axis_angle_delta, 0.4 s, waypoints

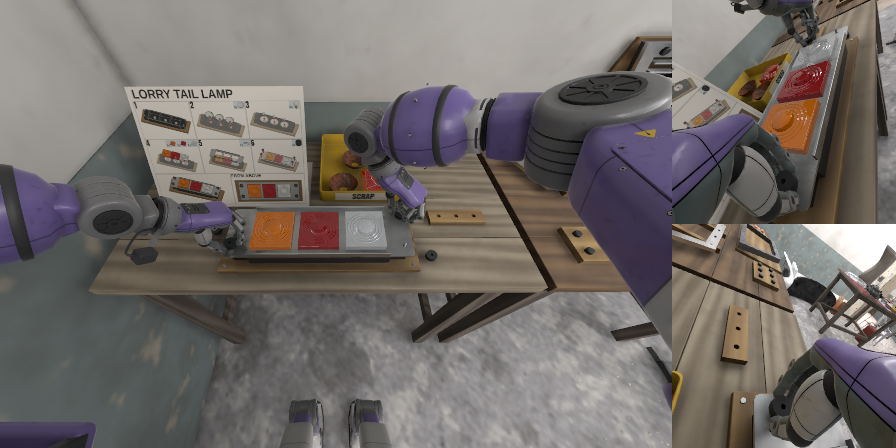R 470 -157 58, 0 0 -100, -48 -87 0, 19, tips 15 29 124, 23 63 125, 6 63 124, -10 43 56. L 386 237 57, -1 0 -100, -67 74 0, 18, tips 15 -31 124, 24 -64 124, 6 -64 125, -10 -43 56. Base. Head 0 54. Camera 110 0 515, 58 0 -81, 0 -100 0

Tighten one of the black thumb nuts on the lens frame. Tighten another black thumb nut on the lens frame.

right position: 0.0 -0.1 0.0; rotation: 0.00 0.00 -1.00 25.3; gripper: 0.4; thumb: 0.3 2.0 -0.7; index: -0.1 -0.9 -0.3; middle: 0.0 -0.7 -0.3
left position: 0.2 0.1 0.1; rotation: 0.00 0.00 -1.00 24.9; gripper: 0.4; thumb: 0.0 -1.8 -0.6; index: -0.2 0.8 -0.2; middle: 0.0 0.9 -0.3; ring: 0.0 0.0 0.0
base: 0.0 0.0 0.0
head: 0.0 -0.2
